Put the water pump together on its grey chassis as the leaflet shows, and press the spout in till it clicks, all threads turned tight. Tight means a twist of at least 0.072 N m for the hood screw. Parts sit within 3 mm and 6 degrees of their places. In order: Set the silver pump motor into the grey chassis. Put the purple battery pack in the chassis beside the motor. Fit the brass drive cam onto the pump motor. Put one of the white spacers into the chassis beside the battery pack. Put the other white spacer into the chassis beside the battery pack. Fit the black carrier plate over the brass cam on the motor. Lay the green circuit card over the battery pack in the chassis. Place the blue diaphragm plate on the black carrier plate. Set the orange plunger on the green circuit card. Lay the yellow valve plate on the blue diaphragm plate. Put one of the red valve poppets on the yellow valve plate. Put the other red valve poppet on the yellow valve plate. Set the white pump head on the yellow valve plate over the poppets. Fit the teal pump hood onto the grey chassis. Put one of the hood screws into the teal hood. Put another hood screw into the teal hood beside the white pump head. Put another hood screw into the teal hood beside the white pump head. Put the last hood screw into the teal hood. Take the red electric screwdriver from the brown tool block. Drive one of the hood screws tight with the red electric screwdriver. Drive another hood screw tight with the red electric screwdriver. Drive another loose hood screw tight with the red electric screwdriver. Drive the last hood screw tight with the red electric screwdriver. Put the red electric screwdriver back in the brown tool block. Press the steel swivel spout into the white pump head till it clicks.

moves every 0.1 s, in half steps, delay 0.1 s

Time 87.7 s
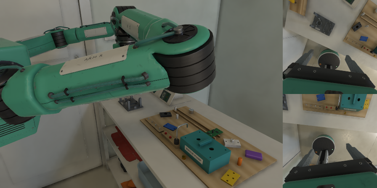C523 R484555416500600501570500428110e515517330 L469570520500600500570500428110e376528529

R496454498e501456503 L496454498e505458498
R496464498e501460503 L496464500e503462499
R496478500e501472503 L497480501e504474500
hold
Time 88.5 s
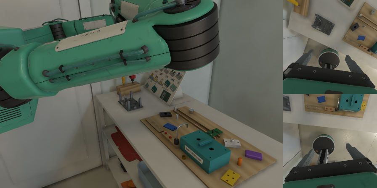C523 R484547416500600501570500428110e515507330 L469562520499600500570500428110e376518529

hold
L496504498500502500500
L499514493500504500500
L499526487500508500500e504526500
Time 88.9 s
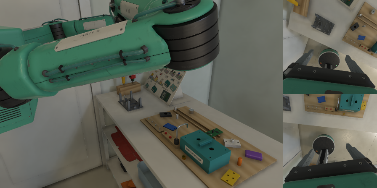C523 R484546416500600501570500428110e515507330 L469562519499600500569500428110e376518529

L497536481498512499500e504542502
L497548477498516499500e506552501
L497558472499520497500e504556502
L496566463499522497500e505566498
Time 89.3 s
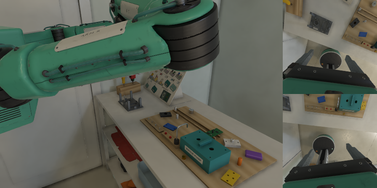C523 R484547416500600501570500428110e515507330 L469571515500600499562499421110e376525529

L494572458498524495500e499576497
L492580453498526495500e501584494
L491580450497528492500e495588491
L489582445495530491500e490596487
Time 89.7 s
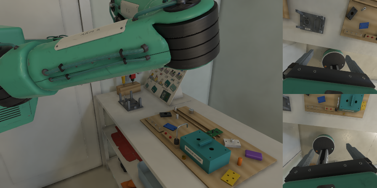C523 R484546416500600501570500428110e515506330 L469587507503600498547497412110e376540529

L486578442496530489500e486598483
L484578436497530488500e479604478
L482574436496528485500e474606474
L480568437496528483500e468604469
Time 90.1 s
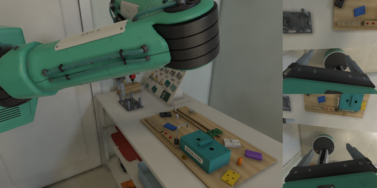C523 R484546416500600501570500428110e515507330 L466604494510599493526491404110e372560526

L475562437497526481500e461602465
L474558440498524480500e457600459
L470552443498520480500e452598455
L470542448500518480500e449590452
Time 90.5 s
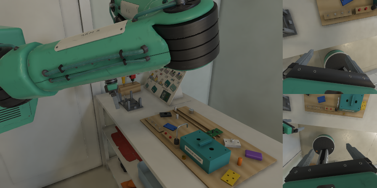C523 R484546416500600501570500428110e515507330 L462617481521597489506487401110e364582519

L468536453501516478500e444584447
L467530460502514479500e443578447
L465526465504510482500e442570444
L464520471504508482500e442562444
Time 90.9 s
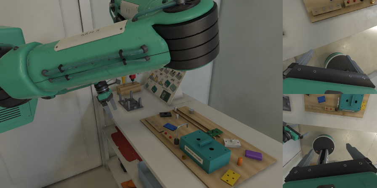C523 R484546416500600501570500428110e515507330 L455625472534593486494488401110e353599508

L464516478505506483500e441556446
L462514481506504485500e443548447
L464508487506504487500e448540449
L467506490506502487500e450532454
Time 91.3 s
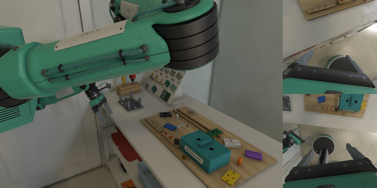C523 R484546416500600501570500428110e515507330 L448628468544589488489492401110e340611497

L470506494507500490500e457528459
L473504497506500492500e463522464
L475502498505500493500e468516469
L478500499504500495500e474512475
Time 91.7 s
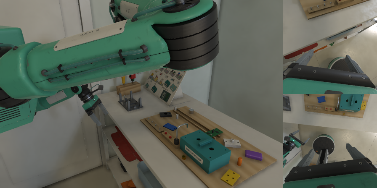C523 R484546416500600501570500428110e515507330 L443629467550586491487497401110e331617488

L485500500504500495500e482508481
L489500500503500497500e490506489
hold
hold
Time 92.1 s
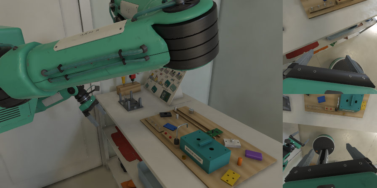C523 R484546416500600501570500428110e515507330 L440630467552585493488500401110e326619484

hold
hold
hold
L496496498
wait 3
B503500504
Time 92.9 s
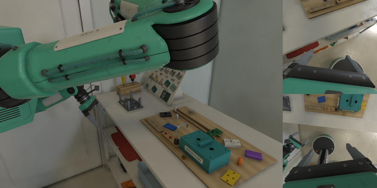C523 R484546416500600501570500428110e515507330 L440629467552585493488500401110e326619484

B509500514
B518501527
B528502541
B537503553
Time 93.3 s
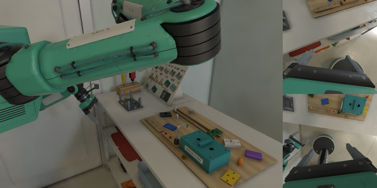C523 R485546425500600501573500432110e519507339 L438629474552585496493500400110e325619485

B543504563
B548505570
B551505576
B553505578
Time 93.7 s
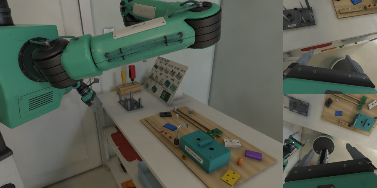C523 R487546463500600501585500447110e535507380 L432629501552585506512500401110e318619490

B552505578
B551505575
B546505568
B541504560
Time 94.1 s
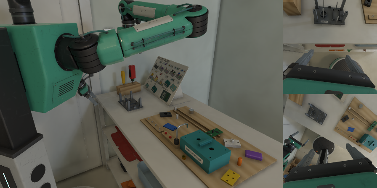C523 R479547505500600501594500467110e545507435 L417629531549585517533500406110e309619494

B533503550
B525501537
B516501523
hold
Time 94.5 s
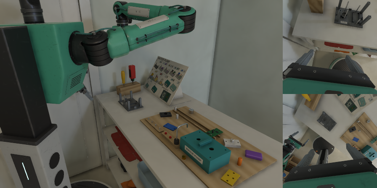C523 R470546529500600501598500479110e544507472 L405629546547585523545500411110e302619496

hold
hold
R498498499
hold
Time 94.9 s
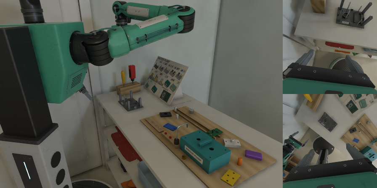C523 R470546529500600501598500480110e544507476 L405629546547585524546500411110e301619496

hold
hold
hold
R514512493500502500460
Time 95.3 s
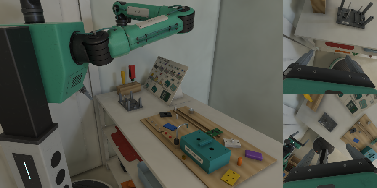C523 R470546530500600501598500480110e544507476 L405629547547585524546500411110e301619497

R534530491500506500460
R567554488500512500460
R590574483500516500468
R605586478500522500500
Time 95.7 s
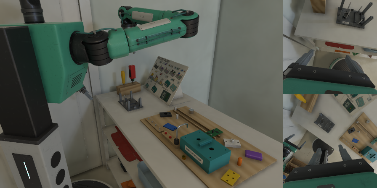C523 R479554529500600501597500474049e547512470 L405629547547585524546500411110e301619496

R610590478500526500500
R609590480501528498500
R607590479501530498500
R607590479501532498500
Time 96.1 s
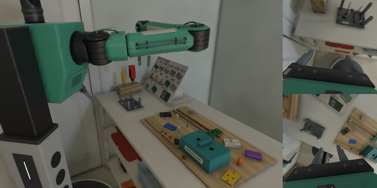C523 R503574525500600500590500457046e553523450 L405629547547585524546500411110e301619496

R609590480501532498500
R609590480501532498500
R609590480501534498500
R609590480501534498500
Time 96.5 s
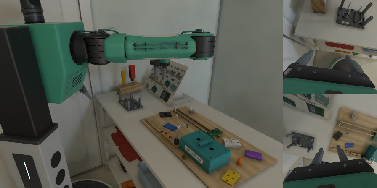C523 R526593521500600500578500437046e554529434 L405629547547585524546500411110e301619496

R609590480501534498500
R609590480500532500500
R609588480501528498500
R608588482501526498500
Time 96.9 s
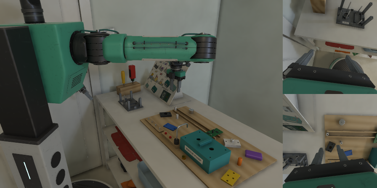C523 R549613517500600500561500421046e553531428 L405629547547585524546500411110e301619497

R603584484501522498500
R589574486501518498500e504504530
R572560490503512499500e505502533
R544544495503508499500
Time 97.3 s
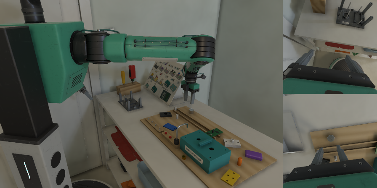C523 R570630513500600499549499413046e553533431 L405629547547585524546500411110e301619496

R516532498
R500516500
hold
hold
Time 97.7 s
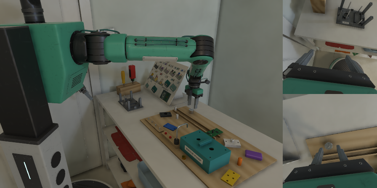C523 R574636513500600500546500411046e554534435 L405629547547585524546500411110e301619496

hold
hold
hold
R496494500
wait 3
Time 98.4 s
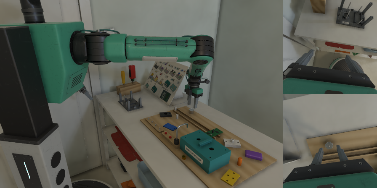C523 R574636513500600500546500411046e554534435 L405629547547585524546500411110e301619496

R496510500
R495524502
R496534505
R497534503
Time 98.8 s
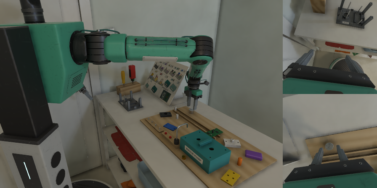C523 R573639514500600500546500411046e554534437 L405629547547585524546500411110e301619496

R498528499
R498516499
R499506497
R496500498
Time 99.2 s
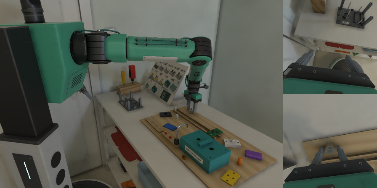C523 R573645514500600500546500411046e554536440 L405629547547585524546500411110e301619496

hold
R498496499500500500477
hold
hold
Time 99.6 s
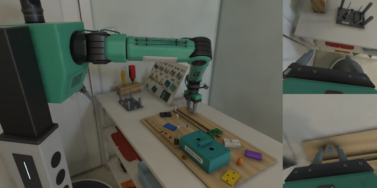C523 R573645514500600500546500411033e554536440 L405629547547585524546500411110e301619496

hold
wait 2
R496478498500500500490
R493456501
R476428509
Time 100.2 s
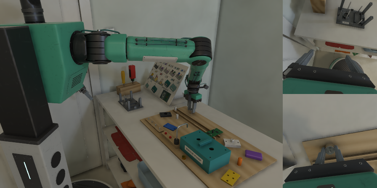C523 R573644514500600500546500411030e554536440 L405629547547585524546500411110e301619496

R452416520
R417432536
R389462550
R375484557e502498551
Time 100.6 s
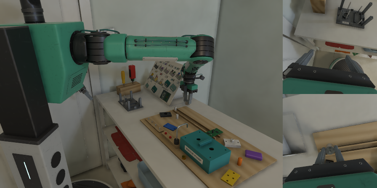C523 R564629518500600500546500411030e554533435 L405629547547585524546500411110e301619496

R372490558e499498567
R372490558
R371490555
R371490555
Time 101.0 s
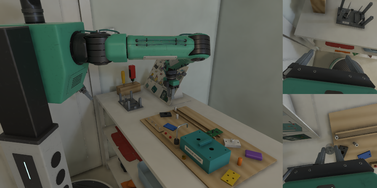C523 R538627530500600500546500411030e553533447 L405629547547585524546500411110e301619497

R373490556
R373490556e477504599
R372490558e469502606
R372490558e460502611
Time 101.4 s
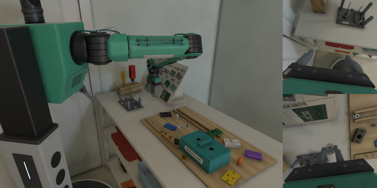C523 R512626542500600500546500411030e550534465 L405629547547585524546500411110e301619496

R376490555e456504605
R376488555 Le501500503
R382490551
R398494545
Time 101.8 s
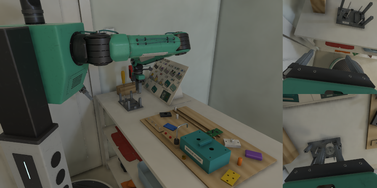C523 R486624554500600500546500411030e541535488 L405629547547585524546500411110e301620497

R419502535
R452512520
R480520506
R496514498
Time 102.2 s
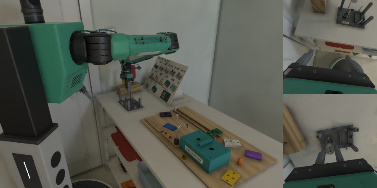C523 R469625562500600500546500411030e531537502 L405629547547585524546500411110e301619497

hold
R499498497
hold
hold
hold
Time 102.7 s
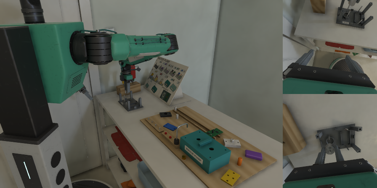C523 R468627562500600500546500411030e531538502 L405629547547585524546500411110e301619496

R501498498
hold
hold
R499498497
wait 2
R499514497
R500534496
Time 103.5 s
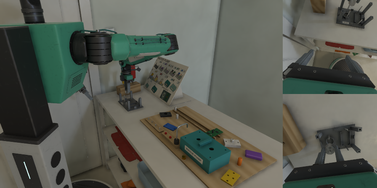C523 R469627562500600500546500411030e531538502 L405629547547585524546500411110e301619496

R500552496
R499556497
R499548497
R499532497501500498500
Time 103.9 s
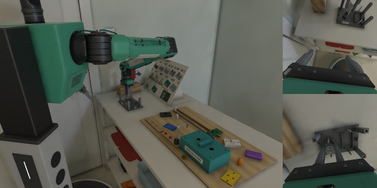C523 R469637561500600500546500411030e530543503 L405629547547585524546500411110e301619497

R499514497
hold
hold
hold
R498498499
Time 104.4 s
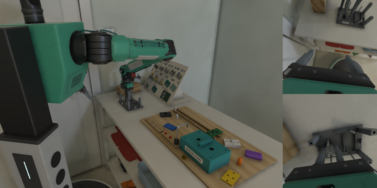C523 R469641561500600500546500411030e529545503 L405629547547585524546500411110e301619497

R498500499
R498502499
R498504499
R498506499
R498508499
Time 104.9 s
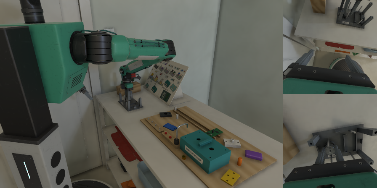C523 R469642561500600500546500411030e528546504 L405629547547585524546500411110e301619496

R499508497
R499508497
R499506497
R498506499
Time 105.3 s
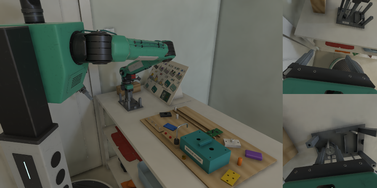C523 R469644561500600500546500411030e528547504 L405629547547585524546500411110e301619496

hold
hold
hold
R498498499
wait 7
R499498497500500500510
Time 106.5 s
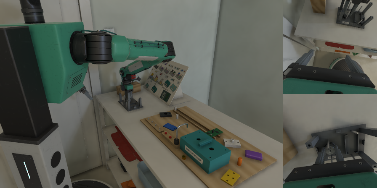C523 R469645562500600500546500411030e528547504 L405629547547585524546500411110e301619497

R499498497500500500507
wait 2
R498494499
R498476499
R502452496
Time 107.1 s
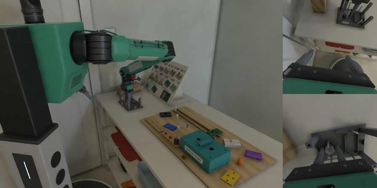C523 R469645561500600500546500411037e528547504 L405629547547585524546500411110e301619496

R516420483
R534406462500502500500
R564428434500508500500
R587464409500512500500
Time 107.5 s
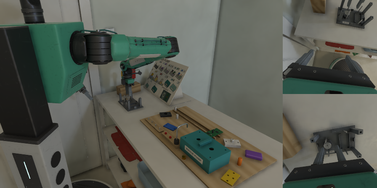C523 R472631558500600500546500411037e534540498 L405629547547585524546500411110e301619497

R600492395497514501500e565484380
R601502393497514501515e558484372
R601506393498516499500
R598506395500518500500
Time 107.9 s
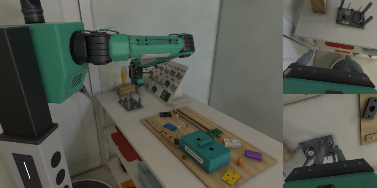C523 R492627538500600500538500407039e547536474 L405629547547585524546500411110e301619496

R598506395500520500500
R599506393498522499500
R598506395498522499500
R598504396500522500500
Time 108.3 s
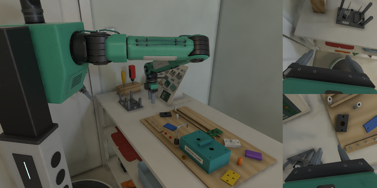C523 R513628517500600500524500403052e554534443 L405629547547585524546500411110e301619497

R599504397501522498500
R600504395499522497500
R600504395498522499500e470486389
R598504396500524500500e468490394
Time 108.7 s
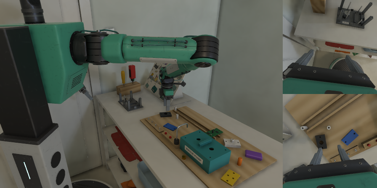C523 R534630495500600500508500400052e551531415 L405629547547585524546500411110e301619497

R598506395500524500500e465492404
R600504395500524500500e463492419 L498498499
R600504395499522497500e466492433
R600506395499522497500e468494443
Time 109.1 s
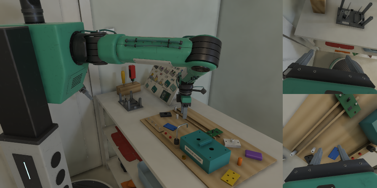C523 R555631474499600500492500400052e543529394 L405629547547585524546500411110e301619497

R598504396500522500500e473496456
R599504397500522500500e478502464
R599504397501520498500e482502472
R600504395499520497500e488506482
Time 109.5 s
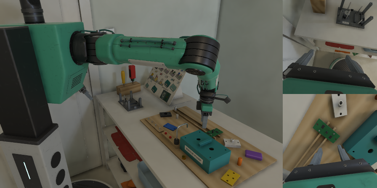C523 R576633452499600500476500403052e537528384 L405629547547585524546500411110e301619497

R598504395499518497500e495510491
R599504397498516499500e500516500 Le502500501
R598504396498514499500e505524509
R595504402501514498500
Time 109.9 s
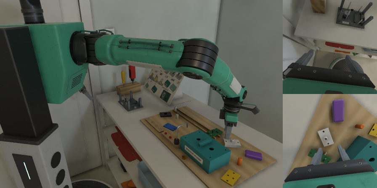C523 R597634431499600500463500407052e536530381 L405629547547585524546500411110e301619497

R581508415501510498500
R561510435499506497500
R535518465
R512522488
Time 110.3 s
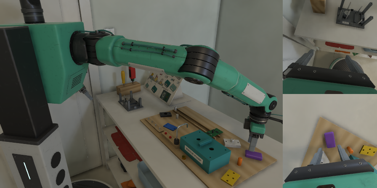C523 R614637413499600501456500410052e538536386 L405629547547585524546500411110e301619497

R501514498
hold
hold
hold
R498498499500502500500
